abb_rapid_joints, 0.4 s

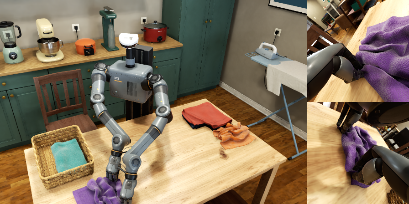R joints 78 -5 -87 43 44 -58 78, 659 191 771, 2 -1 -100, 100 6 2, 1, tips 16 34 124, 24 53 125, 6 52 125, -13 48 121. L joints 67 46 -83 55 58 -39 55, 783 315 772, 4 1 -100, -98 -21 -4, 3, tips 17 -33 124, 24 -51 125, 6 -54 125, -13 -49 121. Torso joints 566. Base. Camera 1533 719 1915, -80 -29 -53, -36 93 3
T_ROB_R: MoveAbsJ [77.9,-5.5,-86.6,43.4,44.1,-58.3,78.3], vmax, fine, tool0;
T_ROB_R: g_MoveTo 1.5;
T_ROB_R: Set_thumb [16.3,34.4,123.8];
T_ROB_R: Set_index [24.0,53.1,124.8];
T_ROB_R: Set_middle [5.6,51.5,125.2];
T_ROB_R: Set_ring [-12.6,48.0,121.4];
T_ROB_L: MoveAbsJ [66.7,45.7,-82.9,55.2,57.7,-39.1,55.3], vmax, fine, tool0;
T_ROB_L: g_MoveTo 3.0;
T_ROB_L: Set_thumb [17.0,-32.7,124.2];
T_ROB_L: Set_index [23.8,-50.9,125.1];
T_ROB_L: Set_middle [5.6,-53.5,125.0];
T_ROB_L: Set_ring [-12.7,-49.0,121.0];
Set_torso [566.4];
Set_base [0.0,0.0,0.0];

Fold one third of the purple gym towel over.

T_ROB_R: MoveAbsJ [77.9,-6.4,-86.8,41.8,44.6,-57.9,77.7], vmax, fine, tool0;
T_ROB_R: g_MoveTo 0.0;
T_ROB_R: Set_thumb [21.4,69.8,106.9];
T_ROB_R: Set_index [22.0,32.4,115.1];
T_ROB_R: Set_middle [5.6,38.8,118.4];
T_ROB_R: Set_ring [-12.2,47.9,121.4];
T_ROB_L: MoveAbsJ [66.7,45.2,-83.0,54.3,58.4,-39.0,54.6], vmax, fine, tool0;
T_ROB_L: g_MoveTo 0.0;
T_ROB_L: Set_thumb [21.1,-69.3,106.6];
T_ROB_L: Set_index [21.8,-29.7,115.0];
T_ROB_L: Set_middle [5.6,-42.4,119.0];
T_ROB_L: Set_ring [-12.3,-48.4,120.7];
Set_base [-0.1,0.0,0.0];
